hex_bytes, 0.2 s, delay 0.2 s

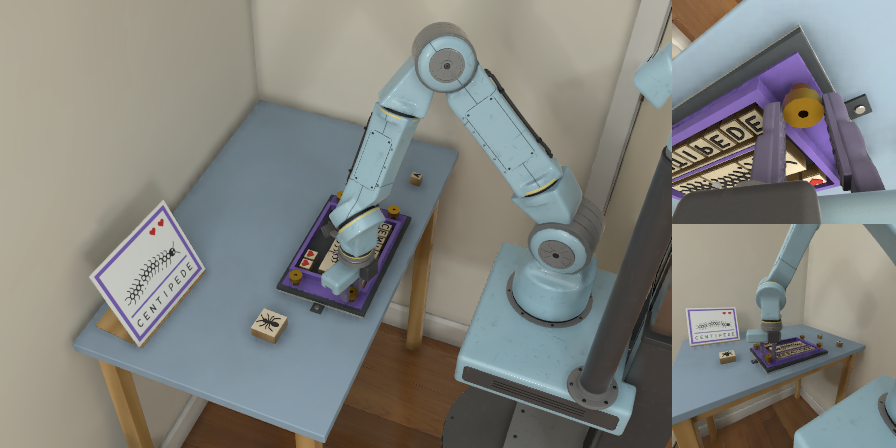R 38 1280 1070, 0 100 0, -67 0 -74, 25. Base. Camera 1331, 0 72 70, 100 0 0

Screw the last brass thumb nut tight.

83080B800804801C8FFFF800800800
